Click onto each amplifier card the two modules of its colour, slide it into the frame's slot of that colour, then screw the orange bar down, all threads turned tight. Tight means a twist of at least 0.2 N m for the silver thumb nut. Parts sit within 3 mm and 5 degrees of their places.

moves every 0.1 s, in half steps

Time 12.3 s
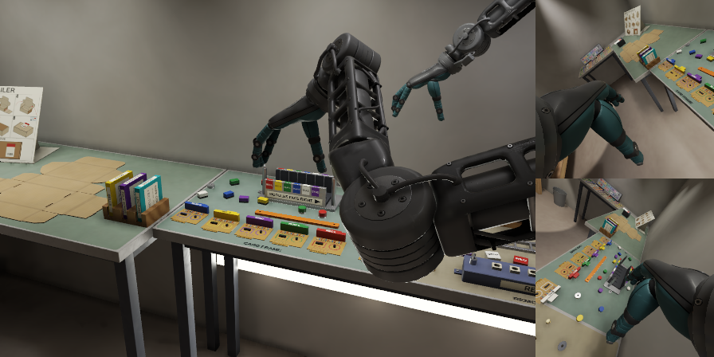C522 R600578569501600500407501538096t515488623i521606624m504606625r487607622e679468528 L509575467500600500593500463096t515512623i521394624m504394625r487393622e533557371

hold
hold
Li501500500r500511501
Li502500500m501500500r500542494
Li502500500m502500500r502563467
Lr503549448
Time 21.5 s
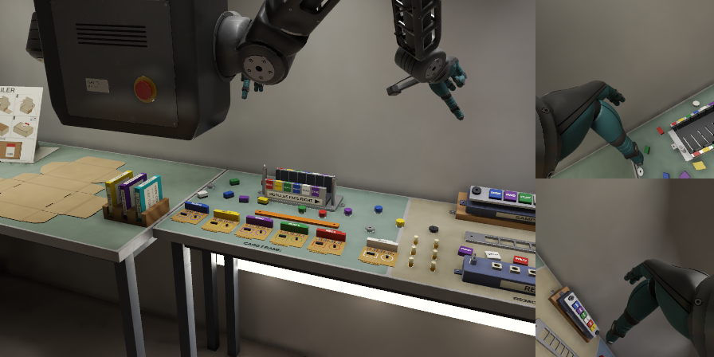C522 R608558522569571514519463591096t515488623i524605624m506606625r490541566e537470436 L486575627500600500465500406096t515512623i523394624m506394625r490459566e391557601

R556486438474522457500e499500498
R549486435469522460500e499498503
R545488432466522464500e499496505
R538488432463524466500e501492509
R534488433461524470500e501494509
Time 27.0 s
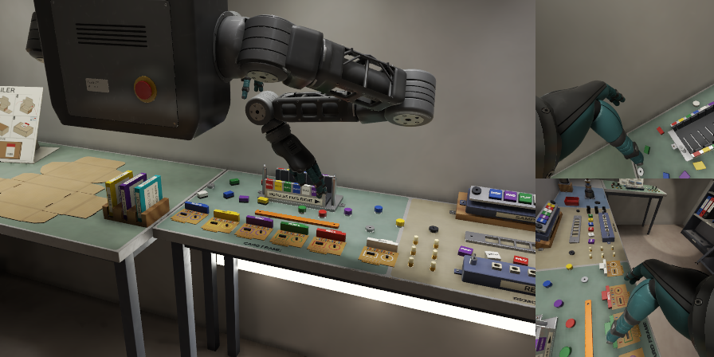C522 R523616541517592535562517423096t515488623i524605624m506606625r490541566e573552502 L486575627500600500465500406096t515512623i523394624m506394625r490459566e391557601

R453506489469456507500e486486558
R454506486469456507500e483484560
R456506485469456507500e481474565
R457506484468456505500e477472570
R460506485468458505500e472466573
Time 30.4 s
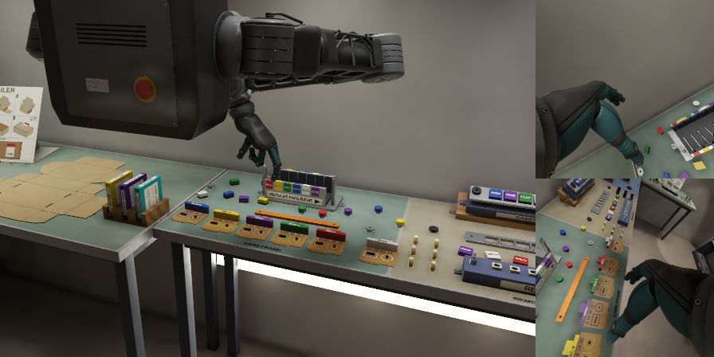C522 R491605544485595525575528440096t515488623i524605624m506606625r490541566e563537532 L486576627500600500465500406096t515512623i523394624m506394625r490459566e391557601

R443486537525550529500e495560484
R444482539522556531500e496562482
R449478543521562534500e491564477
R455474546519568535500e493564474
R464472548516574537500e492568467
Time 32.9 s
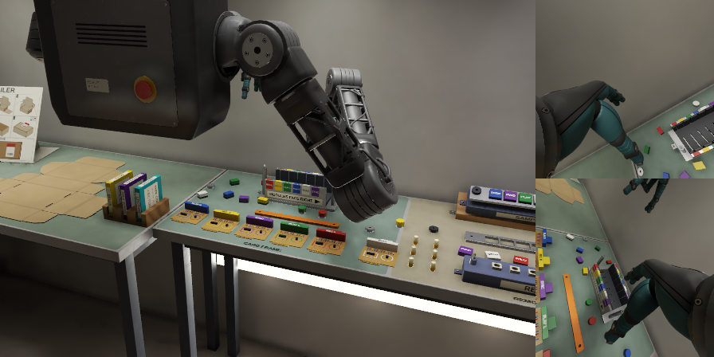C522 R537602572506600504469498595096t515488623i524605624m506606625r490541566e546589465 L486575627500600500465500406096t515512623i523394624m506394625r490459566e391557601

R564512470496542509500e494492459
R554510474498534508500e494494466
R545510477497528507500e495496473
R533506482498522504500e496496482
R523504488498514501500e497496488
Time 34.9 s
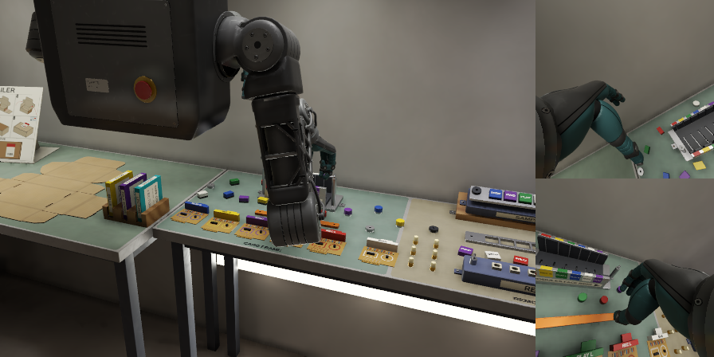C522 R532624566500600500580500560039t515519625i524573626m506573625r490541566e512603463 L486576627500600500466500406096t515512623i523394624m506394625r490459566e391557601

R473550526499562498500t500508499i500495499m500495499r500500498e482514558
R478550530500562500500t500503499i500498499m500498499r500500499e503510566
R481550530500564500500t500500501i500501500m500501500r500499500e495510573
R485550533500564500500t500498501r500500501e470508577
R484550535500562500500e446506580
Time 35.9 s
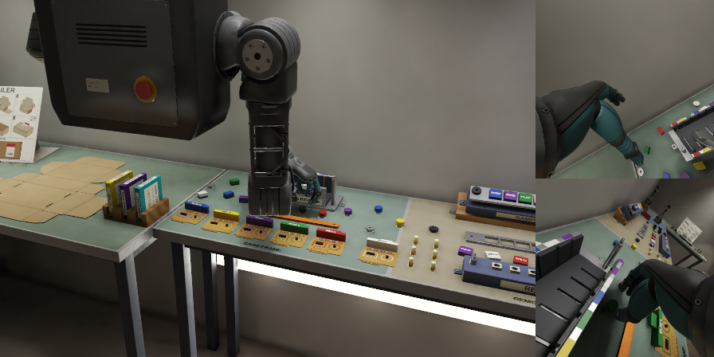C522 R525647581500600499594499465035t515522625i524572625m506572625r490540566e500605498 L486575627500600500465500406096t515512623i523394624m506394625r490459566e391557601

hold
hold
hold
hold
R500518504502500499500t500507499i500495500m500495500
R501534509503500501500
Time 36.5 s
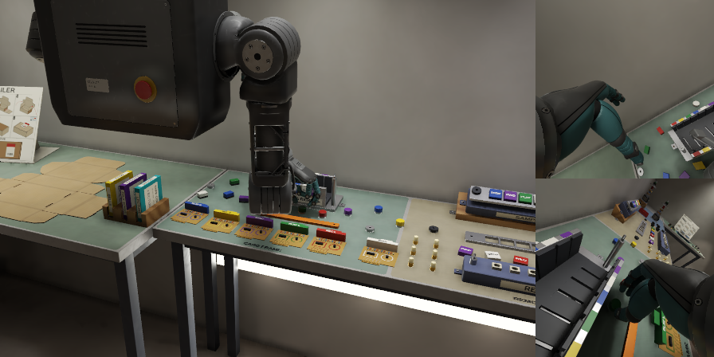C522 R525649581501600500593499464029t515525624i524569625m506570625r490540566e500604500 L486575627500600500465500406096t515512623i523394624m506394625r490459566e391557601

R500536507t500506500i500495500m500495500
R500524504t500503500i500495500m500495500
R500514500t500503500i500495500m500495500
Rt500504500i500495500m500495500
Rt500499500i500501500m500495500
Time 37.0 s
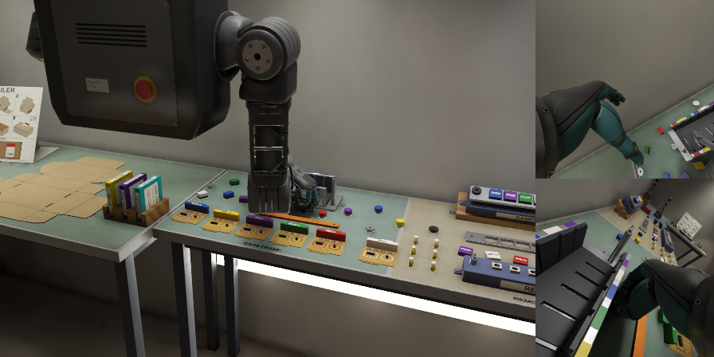C522 R525654582500600500593500464019t515529625i524563626m506563626r490540566e500604500 L486575627500600500465500406096t515512623i523394624m506394625r490459566e391557601

Rt500504499i500498499m500499499
Rt501512496i499494498m500496497r500500498
Rt501516495i499493498m500495497r500500497
Rt501514496r500500497
Ri499493498m500494498r500500497
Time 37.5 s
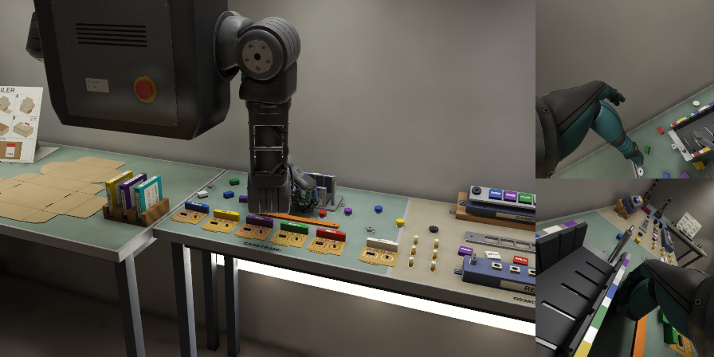C522 R525654582500600500593500464017t515531624i524563625m506563625r490541563e500604500 L486575627500600500465500406096t515512623i523394624m506394625r490459566e391557601

Rr500500497
R500498500m500493498r500500497 L498504501t500489501i500515501m500512500
R500494500t501514496r500501497 L493514504
R499488498i498492498r500501497 L488528507500496500500t500487501i501512500m500512500
R499484494t502515496m499493497r500501497 L486544508502490499500t500488500i501511500m500512500
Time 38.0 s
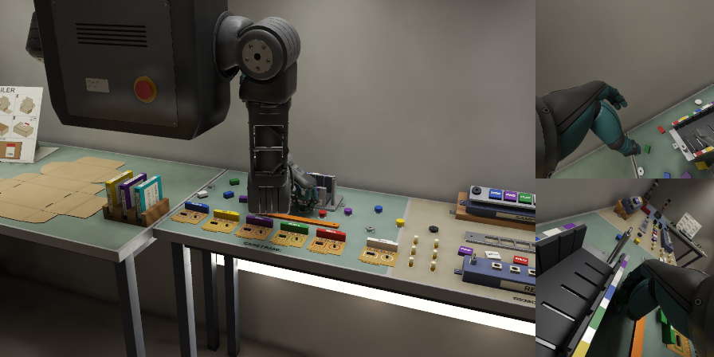C522 R525652582500600500593500464017t515531624i524562625m506562625r490542558e500604500 L484579628500600500467500406074t515499625i524411625m506408625r490459566e390558600

R498480482500484500500r500501498 L486554508503484501500t500488500i500512500m500512500
R498478471500456500500t502516495 L486560508503480501500t500489500i500512500m500512500
R497480460499436498500r500501499e551508408 L486560508503478501500t500489500i500512500m500512500
R495482456499428498500t502517495i499491497m500492497e563500400 L487562506502480499500t500490500i500505500m500511500
R493484458500428500500t502518494i499490497e569492402 L486558508503480501500t500491500i500504500m500505500
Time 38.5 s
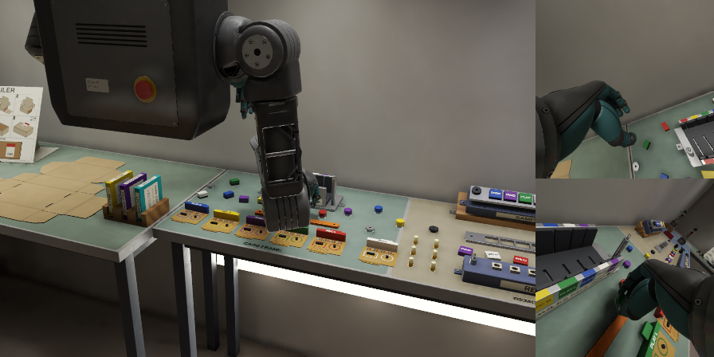C522 R524647574500600500600500507016t515531624i524562625m506562625r490543556e508606484 L481594630500600502483502401039t515481625i524427626m506427625r490459566e388565597

R494486459500428500500e572482402 L485558509503480501500t500497500m500503500
R494488459500428500500t501518494m500491496e576472406 L486560508503480501500t500501500
R495488456500428500500e582460412 L488560507503480501500t500496499i500504499m500504499r500500499
R495490456500428500500e588448418 L488560507503480501500t500499500i500501500m501500500
R495492456500430500500e592438425 L489558509502480499500t500493499i499503499m500503499
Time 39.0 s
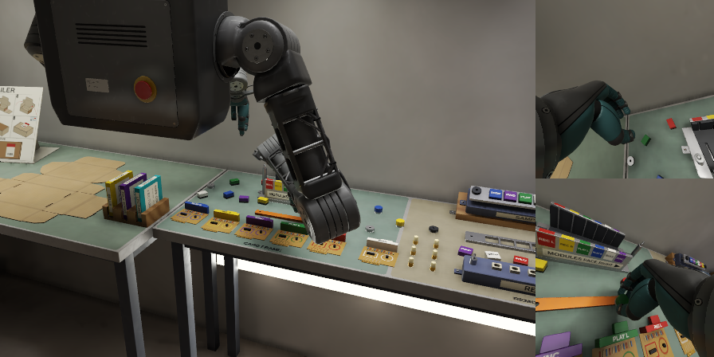C522 R522645563500600500576500565016t515531624i524562625m506562625r490543556e528598461 L477609632499600504501504400032t515477624i524431625m506430625r490459566e388570594

R493492458500430500500e596426434 L488558507502480499500t500500501i500498500m500499500r500500501
R493494458501428502500e599416447 L488560507503480501500t500501500
R495494456501428502500e602404459 L488560507503480501500
R495496456500428500500e599396475 L488560507503480501500
R495498456500428500500e594390492 L489558509504480500500
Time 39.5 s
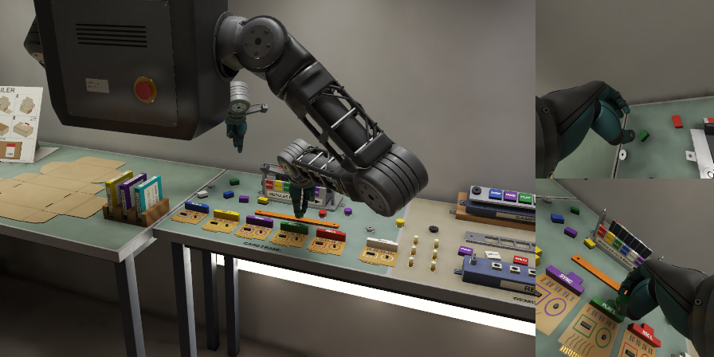C522 R520643552500600500524500597016t515531624i524562625m506562625r490543556e552576448 L474624634498600506518506402033t515477624i524429625m506429625r490459566e390576590

R493502458498428501500e587390508 L489560509504480500500
R495504456498430501500e578392520 L488560507503480501500
R493506458500430500500 L488560507502480499500
R494512459500430500500 L488558507502482499500
R494518464500434500500 L490556506503482501500
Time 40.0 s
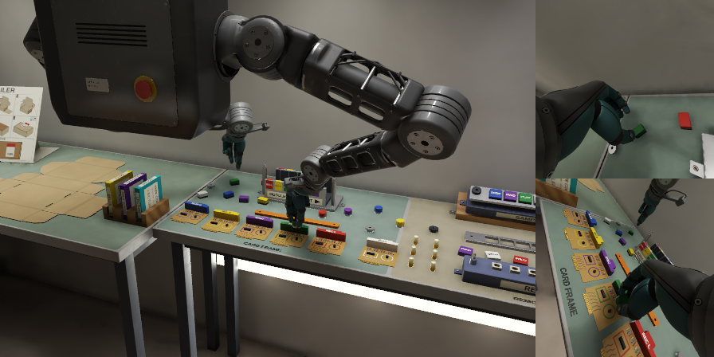C522 R518645541500600500463500593016t515531624i524562625m506562625r490543556e570551453 L471639636497600507535508407033t515477624i524429625m506429625r490459567e394580585

R498522471498440501500 L491550505503484501500
R500524481498450501500 L493542504503486501500
R500520493500462500500 L495532503502490499500
R499512498500478500500 L498518501
L500506500500498500500
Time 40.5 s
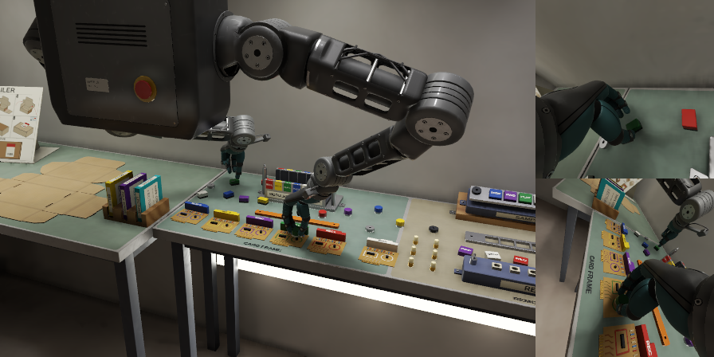C522 R518649537500600500435500576016t515531624i524562625m506562625r490543556e574547459 L470647637496600509543509410033t515477624i524429625m506429625r490459567e398582582

hold
hold
R501506502 L499516505t500495500i500504500m500504500e502498503
R504510502 L496532509e507500500
R504512507 L495534508i500504500m500504500
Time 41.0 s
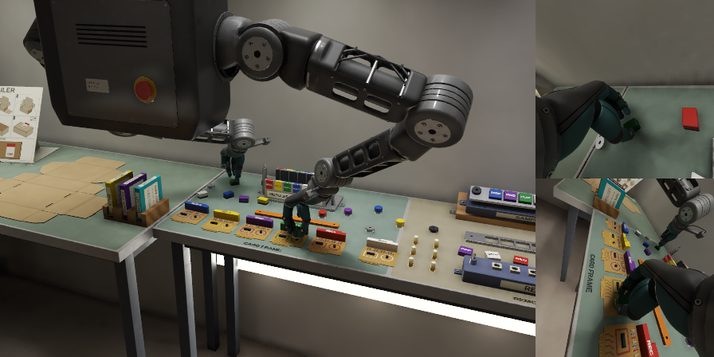C522 R518651537500600500435500576016t515531624i524562625m506562625r490543556e573548460 L469651638496600508543510410025t515473624i524433625m506433625r490459567e399582582

R501512509 L498524501t500496500i500504500m500504500
R498512508 L500514500i500504500m500504500
R497510507 Lt500496500i500504500m500504500
R500506504 Lt500496500i500504500m500504500
R501506502 Lt500499500i500504500m500504500
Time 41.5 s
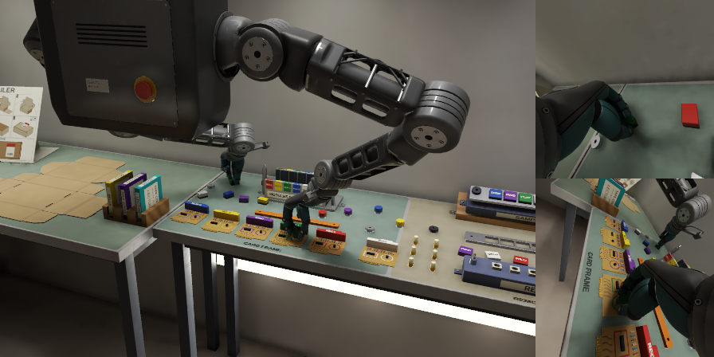C522 R518652539500600500435500576016t515531624i524562625m506562625r490543556e573551460 L469654638496600509543510410017t515470625i524438625m506438625r490459567e400583581

Lt500497499i499501499m500501499r500500499
Lt501489497i499504499m500504498r500500497
Rt503518494i498490496 Lt502481494i499506498m500506497
Lt502480493i499508497m500508496r500500497
Li498510497m499509497r500500497
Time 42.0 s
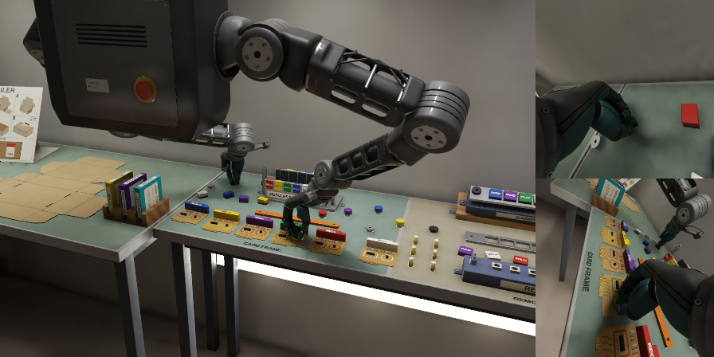C522 R518652539500600500435500576016t516531624i524562625m506562625r490543556e573551460 L469654638496600508543510410014t516467624i524438625m507438625r490459563e400583581

R499506498t503526490i497486495m500488495 Lt501482494r500500497
Rt503529487i497485494m500487494 Lr500500497
R501508497t504530487i497484494m499486494 Lm500509496r500499497
R500512496
R500516496 Lr500499497
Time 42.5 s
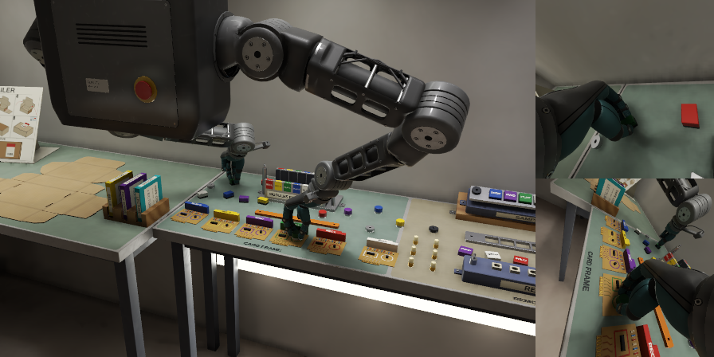C522 R518653539500600500435500576015t516532624i524562625m506562625r490543556e573551460 L469654638496600508543510410014t515467624i523438625m506439625r490458558e400583581

R500520493t503529488
R503524489498500501500
R502528487 Lr500499499
R502528485
hold
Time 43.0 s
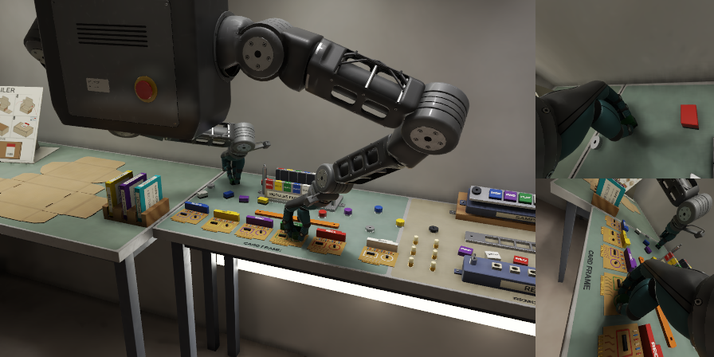C522 R518654539499600501435499576014t516532624i524561625m505562624r490543556e572552460 L469654639496600509543510410014t515467624i523438625m506439625r490457556e400583581

hold
hold
R500514493t502523492i497489497m500489496 L498496497
R499506498t501508498i499496499m500496499 L499490494
R500504500t500499500i500501500m500501500 L504476484
R500500500t500497500i501503500m500503500 L514466466500504500500
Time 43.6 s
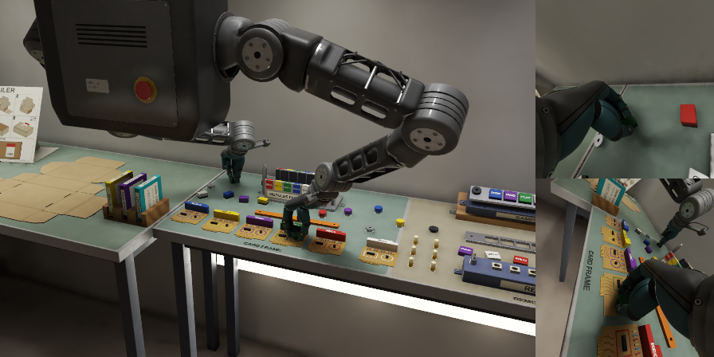C522 R518654539499600499435500576018t516530624i524563625m505563624r490543556e572552461 L470650636496600509543510410014t515467624i523438625m506439625r490457556e399583581

R501482497t500496500i500505500m500505500 L526462435500514500500
R503462498t500491500i500510500m500510500r500498504 L535466408501522502500
R519456505i499507500m501507500r500499505 L543474394503526501500e491510489
R542466512t500495500r500499506 L547480392502528499500e500510488
R572476522m501501500r500499506 L545484393500528500500e505510485
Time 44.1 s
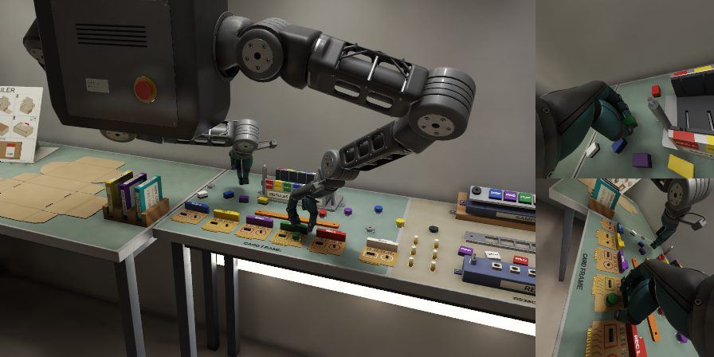C522 R524646541499600499435500576036t515521624i524572625m506572624r490541562e575545460 L480643613498599511524511404014t515467624i523438625m506439625r490457556e397585579

R592482528m500500501 L544488391500528500500e514512480
R606486531r500499503 L545492390500526500500e520512479
R609490532 L547494392500526500500e524512478
R607494533 L545494393500526500500t500482494i499509497e529512475
R605494534 L544496391501528502500e533510473
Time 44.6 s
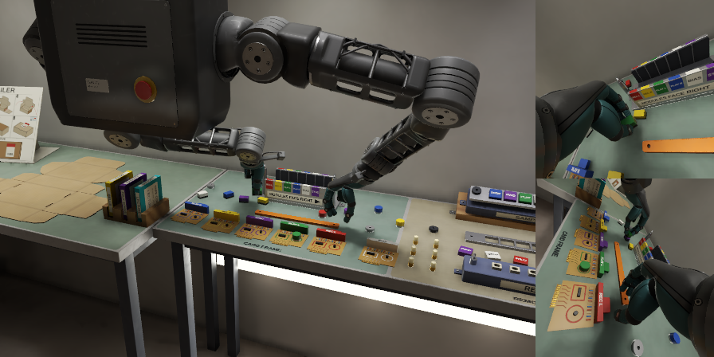C522 R550643549499600499435500576036t515521624i524572625m506572625r490540566e576540462 L491641586500599511501511401014t515468624i523438625m506439625r490457556e402588574

R604496532 L544500391501528502500e535510469
R606498531 L545502390502528499500e539510467
R608500530 L547506392502526499500e535516453
R609502532 L545510393500526500500e526530431
R606506531 L545516393500526500500e517540410
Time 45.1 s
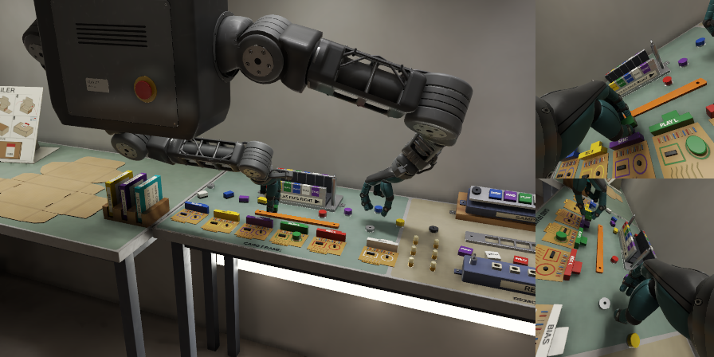C522 R577643557499600499435500576036t515521624i524572625m506572625r490540566e575548467 L502643558502599512477512403014t515468624i523439625m506439625r490457556e410592563

R602512529 L541522398500526500500e516532415
R584518526 L533530419500524500500e519512451
R564520520501498497500 L523534446502518499500e518498480
R532516511 L510524475502510499500
R511506503
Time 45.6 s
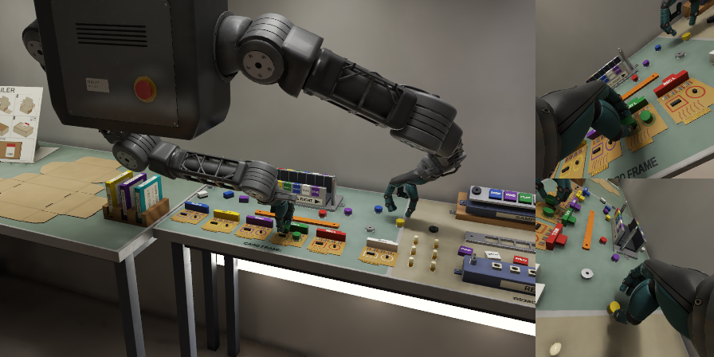C522 R593647561500600500434500575036t515521624i524572625m506572625r490540566e573558477 L509649543504599513463514408014t515468624i523439625m506439625r490457556e414596551

L499502498
hold
hold
hold
R502522496500502500500t500504501i500496501m500495500 L499506503498504501500
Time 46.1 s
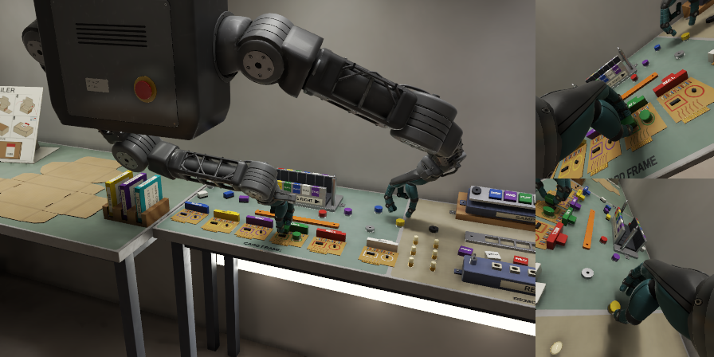C522 R593647561500600500434500575036t515521624i524572625m506572625r490540566e573558477 L509649543505599512463513408014t515468624i523439625m506439625r490457556e414596551

R503540493500504500500 L499512505498506501500e486508497
R500542496t500505500i500495500m500495500 L496516509e483510492
R499528498t500506500i500493500m500495500 L495514508500502500500e485510488
Rt500505500i500493500m500495500 L499510510e490504495
Rt500505500i500494500m500495500 L500510512
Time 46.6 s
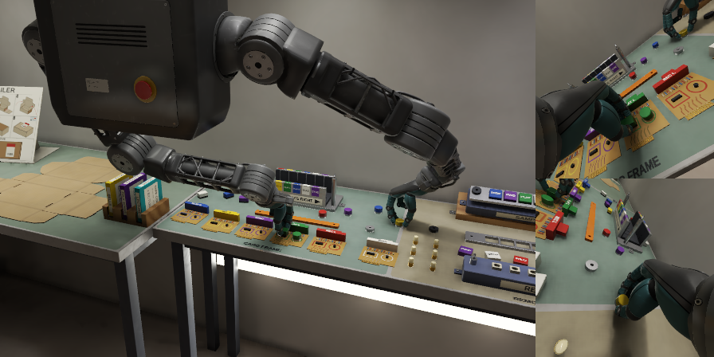C522 R593654560500600500435500576020t516528625i524563626m506563626r490540566e571562479 L508652545505599512460512409014t515468624i523439625m506439625r490457556e411597549

R500500500t499502500i500493500m500494500 L499508505
Rt500504499i500497499m500498499 L498508501
Rt501513496i499494497m500496497r500501498
Rt502521493i498493497m500493496r500500497 L498506501
Rt502521493i498491497m499491496r500500497
